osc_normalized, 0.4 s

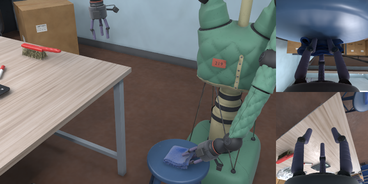R 353 -599 915, 0 9 -100, 0 100 9, 61. L 505 -53 473, 0 -72 -69, 87 35 -36, 34. Camera 1494 237 1417, -75 -42 -51, -48 88 0

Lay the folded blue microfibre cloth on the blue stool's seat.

[0.000, 0.000, 0.000, 0.000, 0.000, 0.000, -0.19, 0.002, 0.068, 0.069, -0.002, 0.003, 0.003, 0.14]
